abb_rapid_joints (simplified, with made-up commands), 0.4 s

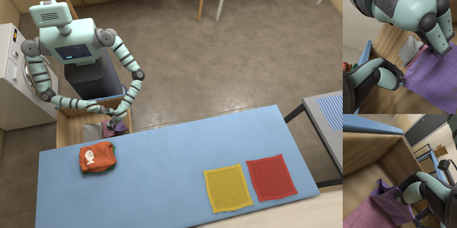R joints 55 12 -70 77 68 -53 -10, 407 121 715, 13 -2 -99, -1 100 -2, 0, tips 13 36 103, 17 47 104, 4 47 104. L joints 45 38 -53 77 94 -55 -45, 512 122 714, 17 3 -99, -8 100 1, 0, tips 14 -36 103, 17 -48 105, 3 -47 104. Torso joints 237. Base. Camera 1144 424 2147, -42 9 -90, 20 98 0
T_ROB_R: MoveAbsJ [54.7,12.2,-70.2,76.7,68.4,-53.2,-9.8], v10, fine, tool0;
T_ROB_R: g_MoveTo 0.0;
T_ROB_R: Set_thumb [12.7,35.5,102.7];
T_ROB_R: Set_index [16.6,47.5,104.2];
T_ROB_R: Set_middle [4.2,46.9,104.2];
T_ROB_L: MoveAbsJ [45.5,38.1,-52.8,77.3,94.0,-55.3,-45.2], v10, fine, tool0;
T_ROB_L: g_MoveTo 0.0;
T_ROB_L: Set_thumb [14.1,-36.0,102.9];
T_ROB_L: Set_index [17.4,-48.0,104.9];
T_ROB_L: Set_middle [3.1,-47.0,104.1];
Set_torso [237.0];
Set_base [0.0,0.0,0.0];

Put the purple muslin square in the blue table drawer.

T_ROB_R: MoveAbsJ [52.1,15.1,-70.8,77.3,67.7,-50.6,-13.3], v100, fine, tool0;
T_ROB_R: Set_thumb [15.1,52.6,94.8];
T_ROB_R: Set_index [16.6,35.2,99.0];
T_ROB_R: Set_middle [4.2,42.8,101.9];
T_ROB_L: MoveAbsJ [46.1,32.7,-54.3,71.9,90.9,-53.3,-45.9], v100, fine, tool0;
T_ROB_L: Set_thumb [14.9,-53.6,94.8];
T_ROB_L: Set_index [16.9,-34.2,98.9];
T_ROB_L: Set_middle [3.8,-42.7,102.3];
Set_base [0.0,-0.1,0.0];
